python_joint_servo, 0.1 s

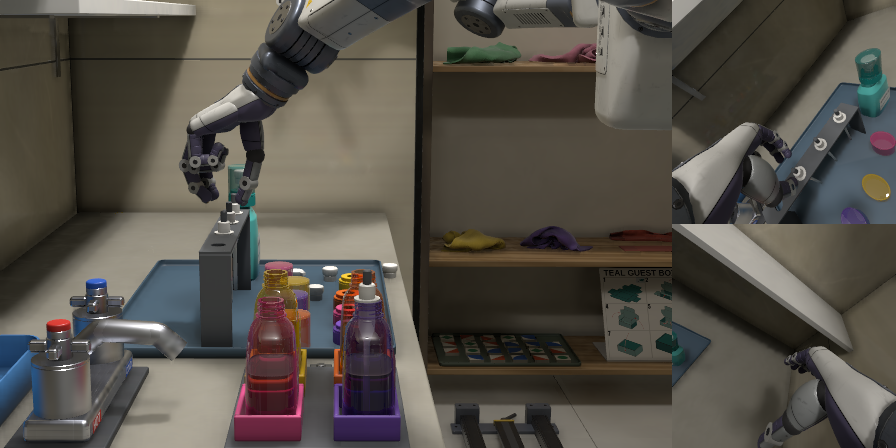R joints 83 50 -49 105 -115 100 -137, 569 -259 393, 0 0 -100, 100 0 0, 96, tips 15 -12 123, 21 106 124, 4 106 125, -13 107 122, -28 104 102. L joints 107 59 -122 108 60 -42 53, 587 262 169, 4 0 -100, -98 21 -4, 28, tips 15 -26 124, 24 -68 125, 6 -68 125, -10 -40 66, -21 -39 59. Torso joints 717. Base. Camera 244 1483 377, 16 -97 -19, -99 -17 0
right.servo_j([1.451, 0.873, -0.861, 1.836, -2.003, 1.753, -2.390])
right.gripper.move(0.096)
right.move_thumb(0.015, -0.012, 0.123)
right.move_index(0.021, 0.106, 0.124)
right.move_middle(0.004, 0.106, 0.125)
right.move_ring(-0.013, 0.107, 0.122)
right.move_little(-0.028, 0.104, 0.102)
left.servo_j([1.864, 1.023, -2.123, 1.885, 1.055, -0.728, 0.927])
left.gripper.move(0.028)
left.move_thumb(0.015, -0.026, 0.124)
left.move_index(0.024, -0.068, 0.125)
left.move_middle(0.006, -0.068, 0.125)
left.move_ring(-0.010, -0.040, 0.066)
left.move_little(-0.021, -0.039, 0.059)
torso.move(0.717)
base.move(0.000, 0.000, 0.000)

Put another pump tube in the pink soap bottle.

right.servo_j([1.447, 0.875, -0.861, 1.838, -2.004, 1.750, -2.390])
left.servo_j([1.849, 1.026, -2.123, 1.885, 1.024, -0.712, 0.947])
left.move_index(0.023, -0.068, 0.125)
left.move_middle(0.006, -0.069, 0.125)
torso.move(0.718)
